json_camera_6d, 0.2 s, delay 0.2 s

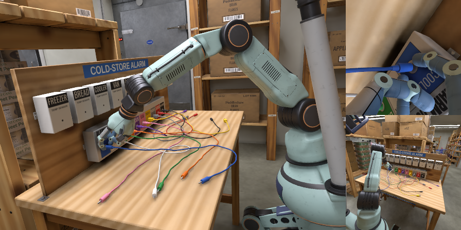R -226 113 821, -48 77 42, -81 -58 13, 34, tips 0 28 100, 20 11 146, -21 11 147. Base. Camera 371, -8 -96 -26
{"arm": {"position": [-0.226, 0.113, 0.821], "rotation": [-0.343, 0.276, -0.898, -0.805, -0.578, 0.131], "gripper": 0.034, "thumb": [0.000, 0.028, 0.100], "index": [0.020, 0.011, 0.146], "middle": [-0.021, 0.011, 0.147]}, "base": [0.000, 0.000, 0.000]}

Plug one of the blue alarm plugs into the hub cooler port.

{"arm": {"position": [-0.205, 0.117, 0.815], "rotation": [-0.344, 0.274, -0.898, -0.809, -0.572, 0.135], "gripper": 0.033, "thumb": [0.000, 0.027, 0.099], "index": [0.020, 0.011, 0.147], "middle": [-0.020, 0.011, 0.147]}, "base": [0.000, 0.000, 0.000]}
